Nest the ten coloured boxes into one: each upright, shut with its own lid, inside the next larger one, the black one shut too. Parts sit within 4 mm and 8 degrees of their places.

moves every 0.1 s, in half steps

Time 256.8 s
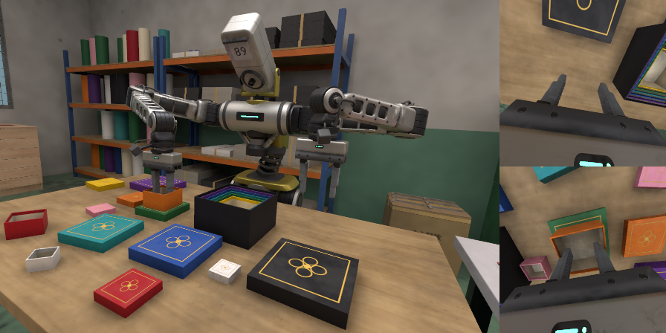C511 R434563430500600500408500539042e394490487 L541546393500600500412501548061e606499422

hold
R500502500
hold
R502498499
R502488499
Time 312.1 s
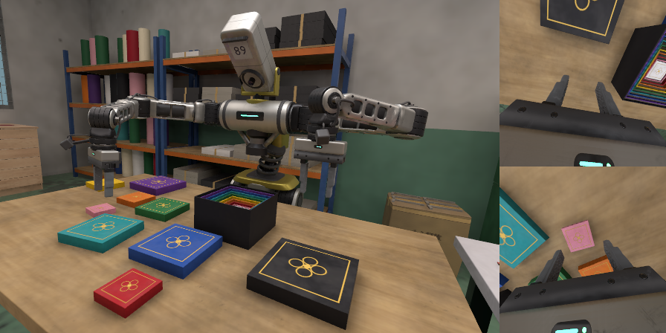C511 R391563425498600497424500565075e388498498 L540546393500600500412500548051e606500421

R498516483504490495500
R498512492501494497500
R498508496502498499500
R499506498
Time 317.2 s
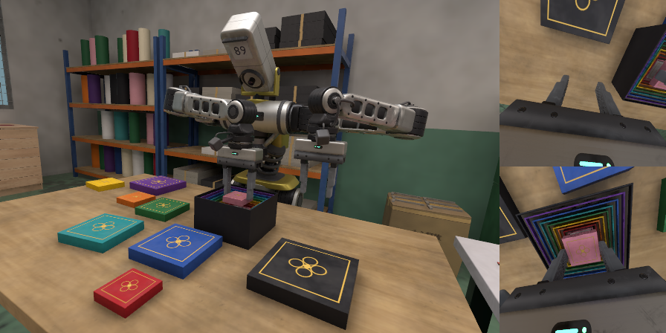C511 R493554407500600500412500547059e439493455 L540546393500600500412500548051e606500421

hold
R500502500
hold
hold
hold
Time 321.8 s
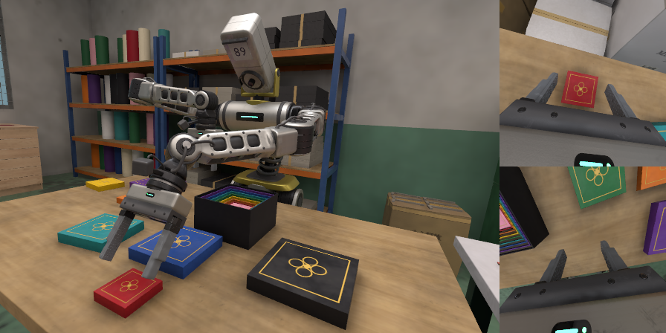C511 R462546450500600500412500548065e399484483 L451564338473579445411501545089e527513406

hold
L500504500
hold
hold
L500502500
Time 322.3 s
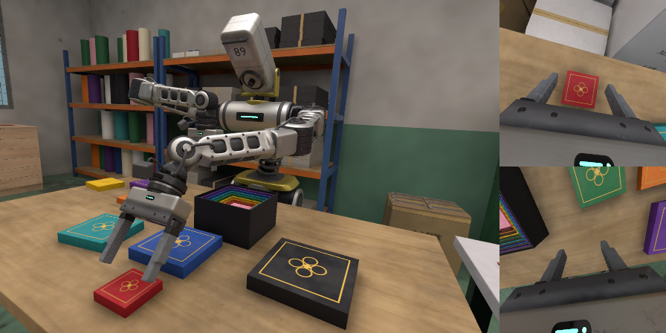C511 R462546450500600500412500548065e399484483 L451565337473579445411501545089e527513406

hold
hold
hold
L500510500
L500520500501498502500
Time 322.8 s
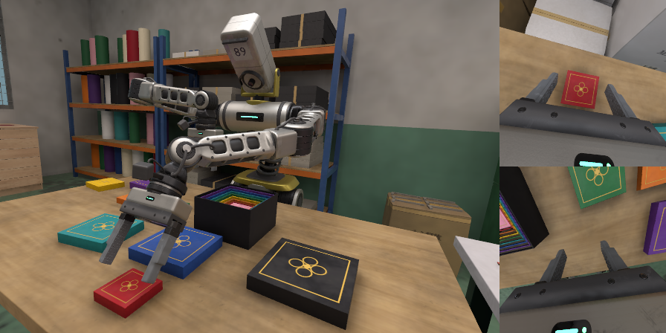C511 R462546450500600500412500548065e399484483 L451566337473579445411501545089e527514406

L500526500
L500524500
L500520500
L500516500
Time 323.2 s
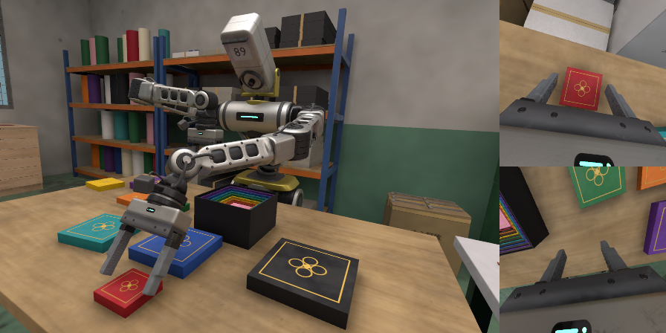C511 R462546450500600500412500548065e399484483 L451570337473579445410500544089e526516407

L501510502
hold
L502502499
hold
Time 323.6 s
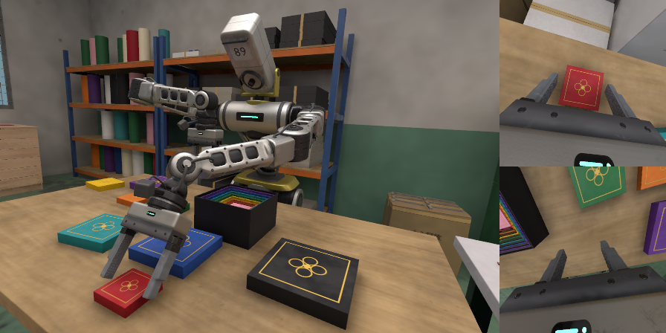C511 R462546450500600500412500548065e399484483 L451572338473579445410500544089e526517407

L500500500502500499479
hold
hold
hold
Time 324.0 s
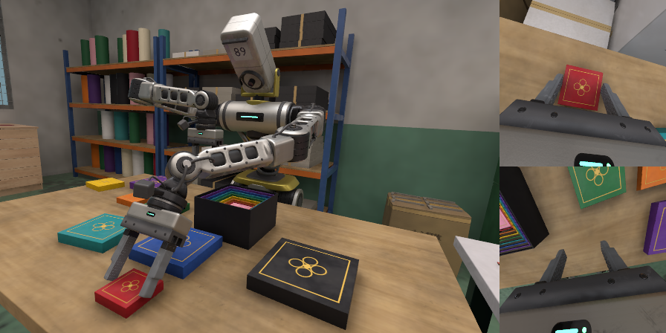C511 R462546450500600500412500548065e399484483 L451572338473579445410500544071e525517407

L498492501
L498480501500500500496
L502460504e515472490
L507436508
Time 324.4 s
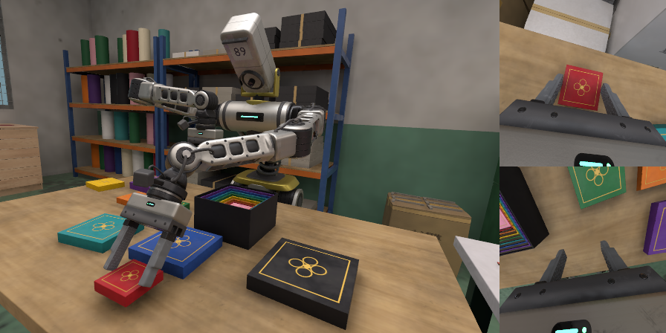C511 R462546450500600500412500548065e399484483 L451566338473579445410500544071e526514406

L514420522
L524420539
L536430558500502500500
L545446574
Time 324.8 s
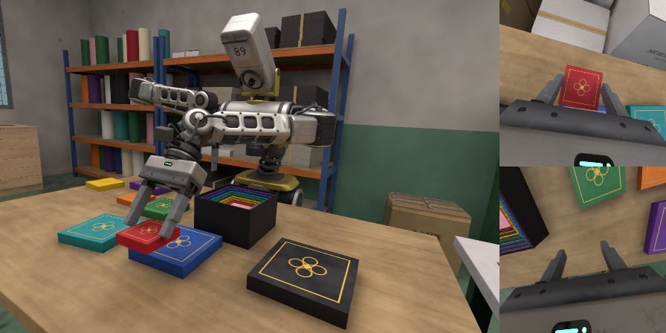C511 R462546450500600500412500548065e399484483 L457550348472579445411500545071e539506401

L550462584e576478488
L553476589e574482494
L556484595502502499500e567490498
L557488596e564494501
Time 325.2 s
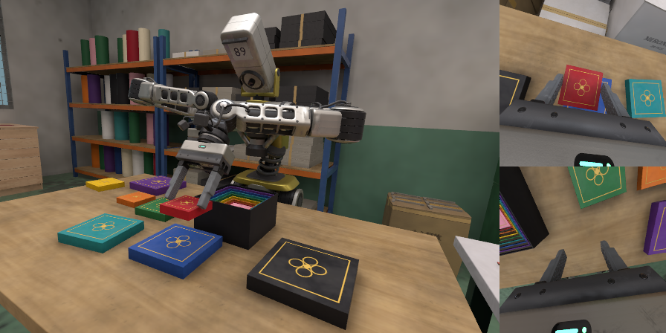C511 R462546450500600500412500548065e399484483 L469545367472579445411500546071e555503400

R500500500 L557486596e557490503
L557486596
L557490596502502499500
L556488595
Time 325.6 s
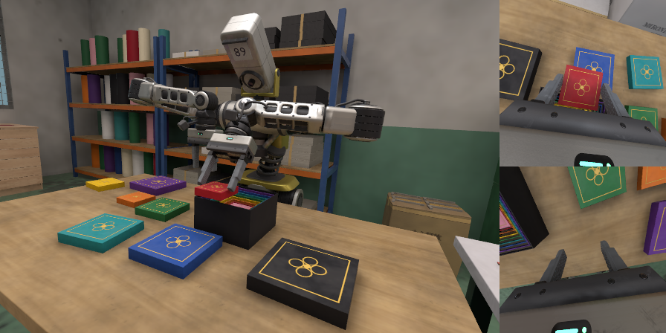C511 R462546450500600500412500548065e399484483 L481542388471579446412500547071e566502401

L555496593
L553508589e523500505
L541526571e515510503
L524546539e510522501
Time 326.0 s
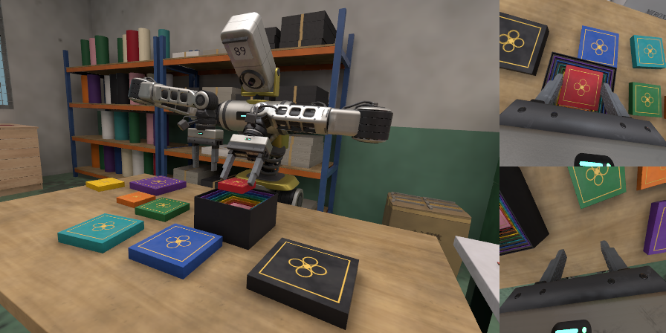C511 R462546450500600500412500548065e399484483 L491544404471579446412500547071e572502402

L509550516e503522501
L500536504500502500500
L499520503
L500512500
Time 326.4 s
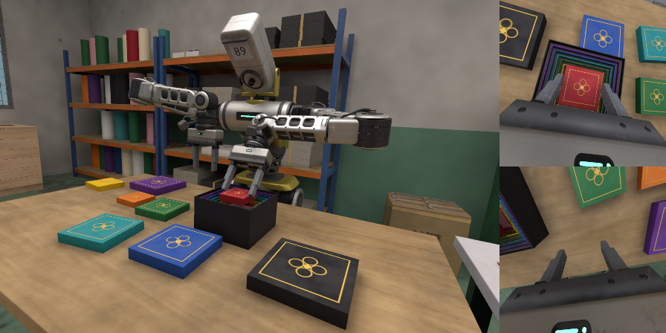C511 R462546450500600500412500548065e399484483 L492551405471579446412500547071e572506402

L500506500
L500504500
hold
hold
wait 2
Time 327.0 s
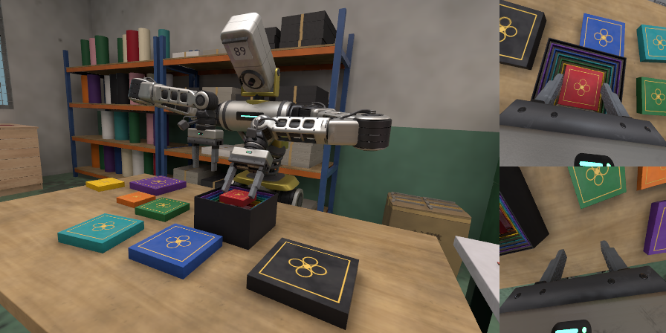C511 R462546450500600500412500548065e399484483 L492552405471579446412500547071e572507402

L500510500500498500500
L500518500499496498500
L498520501
L500516500
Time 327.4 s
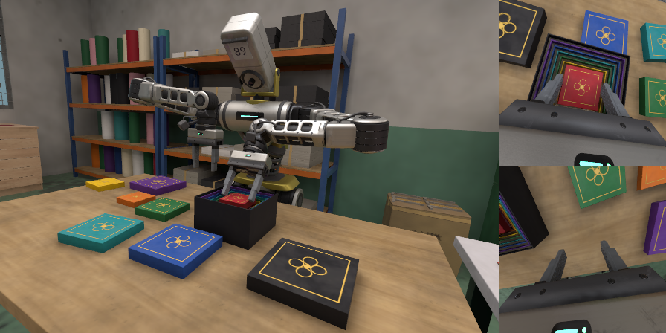C511 R462546450500600500412500548065e399484483 L492555405472579445411501546071e571508402

L500512500
L500508500500500500510
L500504500502500499507
hold
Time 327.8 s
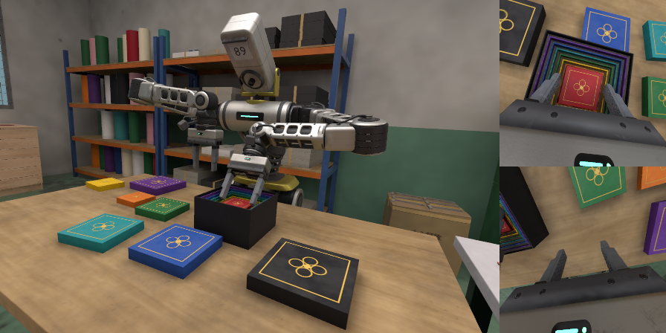C511 R462546450500600500412500548065e399484483 L492557405473579446411501546079e571509402

hold
hold
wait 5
R488502500500502500538 L500486500
R475506500 L502470499
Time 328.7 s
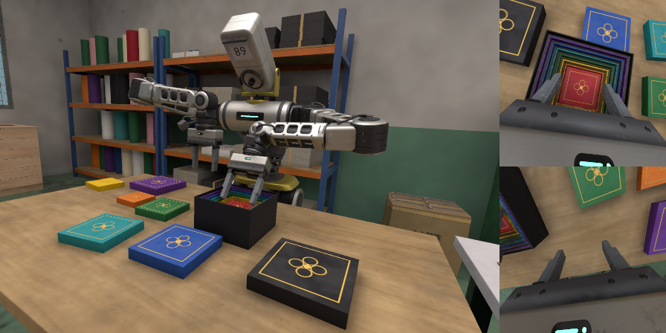C511 R462546450500600500412500548086e398484484 L492556405473579446411501546078e571509402

R452514499500500500500 L516452496505500497500
R431522499 L535442490512500493500
R412526498 L564460483522502490500
R404530500e460520569 L586486478531502485500
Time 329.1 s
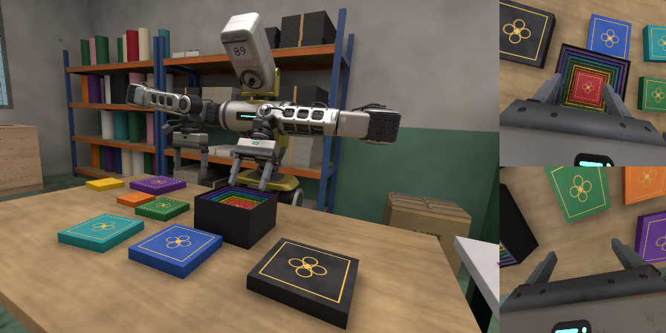C511 R448550450500600500412500548103e391488494 L499546403476585453411501546078e581503405

R402530499498498501500e468518567 L598500474534502484500
R401530497e474516564 L598500476533502482500
R399530498e478520560 L598500476533500482500
R402530499 L598500476535500481500
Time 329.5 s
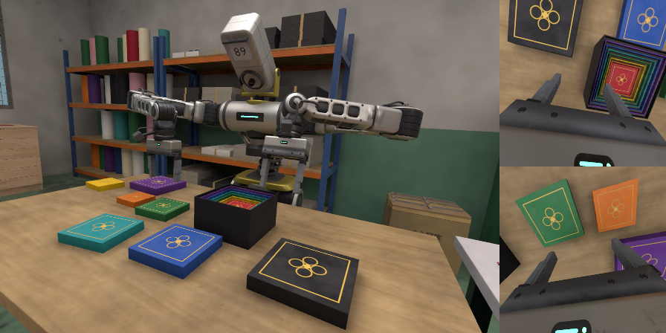C511 R426557449500600499412501547103e385492508 L520546398487596476412500548078e599500415

R409532500 L592500477532502483500
R418532499 L583500482528502485500
R436526499 L561500487521500489500
R456520499 L536500492513500491500
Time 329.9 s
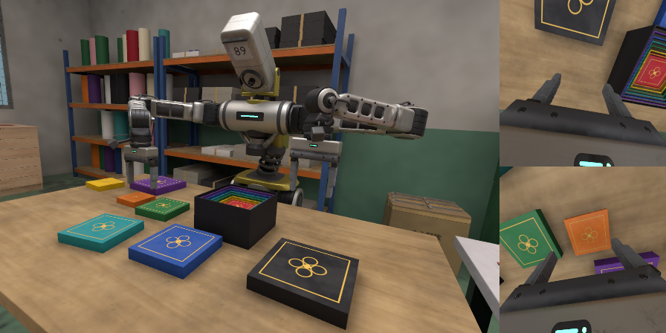C511 R409563449500600499412501547103e382496516 L538546394497600497412499548078e606500421

R474514498 L516500496506500494500
R486510499
R494508501
R498506501 L500500500
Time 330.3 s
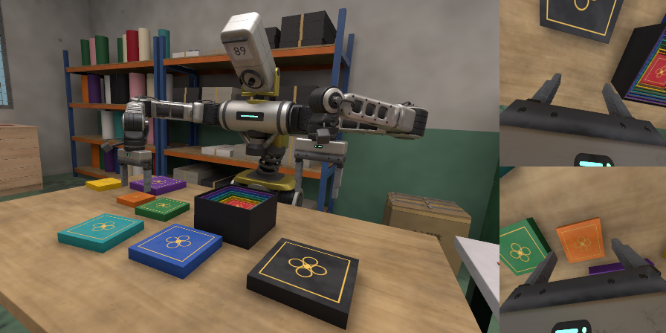C511 R405566449500600499412500548103e382497517 L540546393499600500412499548078e606500421

hold
R502502499500498500500
hold
R500500500
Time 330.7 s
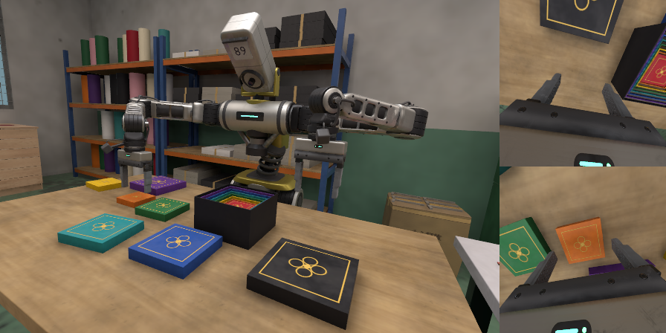C511 R405566449500600499412500547103e382497517 L540546393499600500412500548078e606500421

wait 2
R500508500
R500520500
R500526500502500499500
R500526500
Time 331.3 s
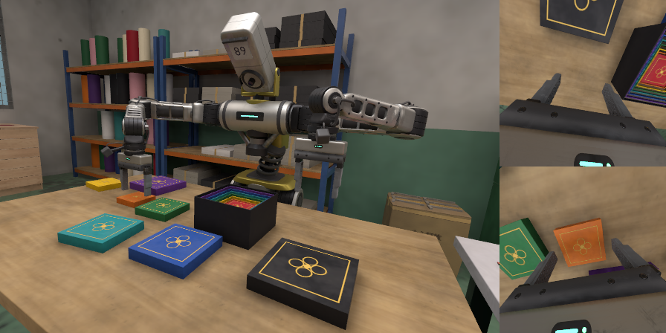C511 R405570449500600500412500547103e382499516 L540546393499600500412500548078e606500421

R500520500
R500514500
R502508499
R500506500
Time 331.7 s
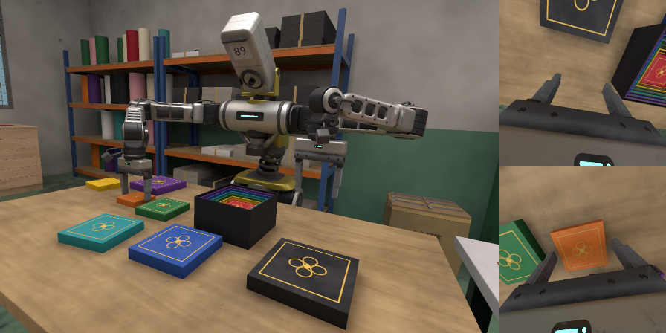C511 R405573449500600500412500547103e382500515 L540546393499600500412500548078e606500421

R500502500
hold
R500500500500500500479
hold
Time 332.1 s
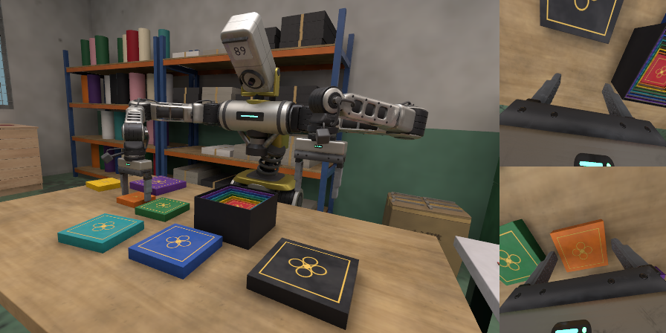C511 R405573449500600500412500547102e382500515 L540546393499600500412500548078e606500421

R500500500
hold
R500498500
R502488499501500502496
R507472496
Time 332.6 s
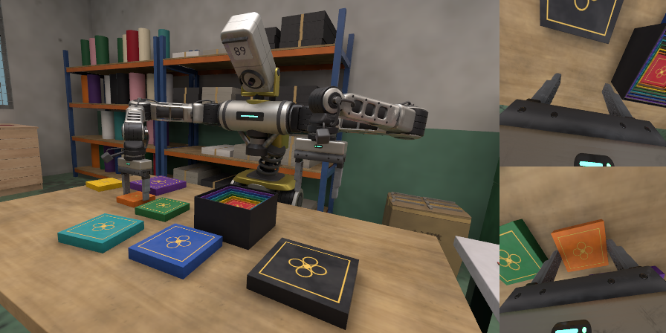C511 R405573449500600500412500547085e382500515 L540546393499600500412500548078e606500421

R526454488500500500500e505476484
R545444478 Le498498501
R565446469
R579452461
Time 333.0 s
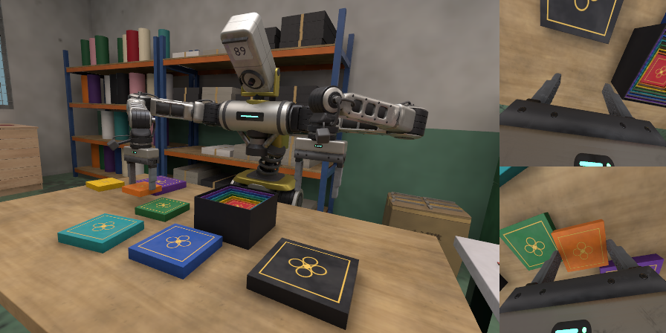C511 R414561445500600500412500547085e384494509 L540545393499600500412500548078e606499421

R589462458
R593464454
R595468453
R596468455
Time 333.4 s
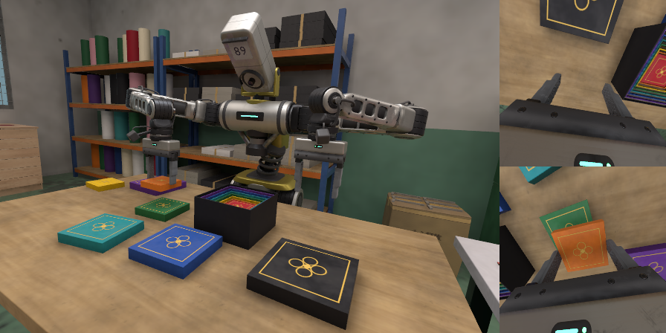C511 R434554435500600501412499547085e391490492 L540546393500600500412500548078e606500421

R596468455
R597468452
R595468453
R596468455499502498500
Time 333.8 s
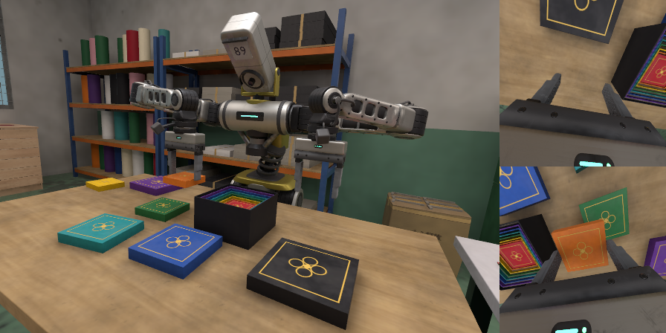C511 R454547425500600501412499547085e404487476 L540546393500600500412500548078e606500421

R596468455
R596470455
R595474453
R595482453
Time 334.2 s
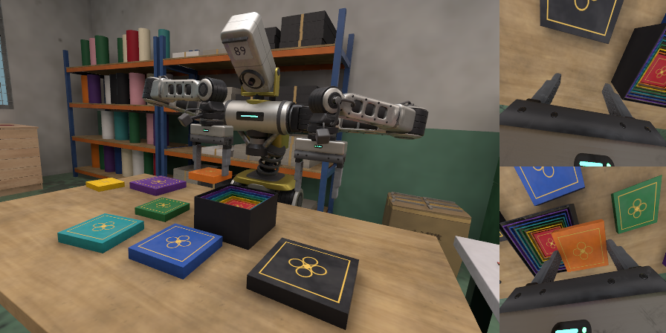C511 R475540415500600501412500548085e422485463 L540546393500600500412500548078e606500421

R590504456
R579528461
R552546474
R526550488
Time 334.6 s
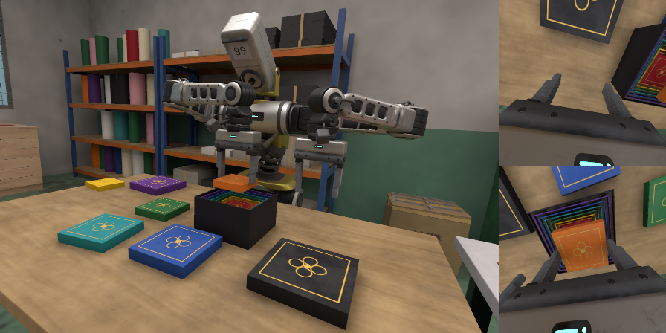C511 R492545407500600501412500548085e439488456 L540546393500600500412500548078e606500421

R506540494e511514494
R502526499
R500514500
R498508501
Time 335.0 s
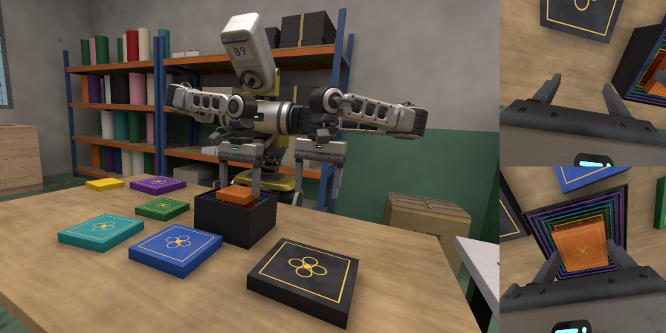C511 R493551407500600500412500548085e440490456 L540546393499600500412500548078e606500421

R497504499
hold
R500502500
hold
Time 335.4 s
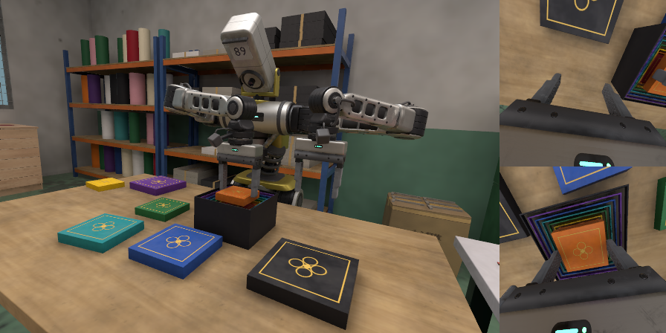C511 R492552407500600500412500548085e440491456 L540546393499600500412500548078e606500421

hold
hold
R500506500
R500514500499502503500
R500520500
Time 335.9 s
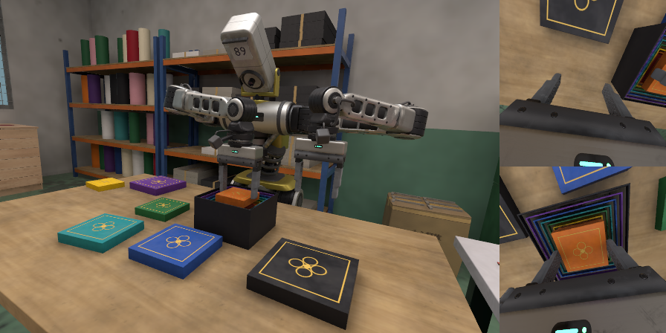C511 R492553407500600500412500548085e440491455 L540546393499600500412500548078e606500421

R502520499
R502516499
R500510500
R500506500
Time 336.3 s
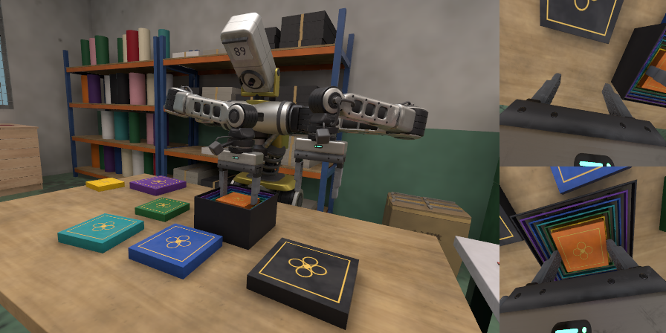C511 R493556407499600500413499548085e440493455 L540546393499600500412500548078e606500421

R500504500500500500510
R500504500500500500507
hold
hold
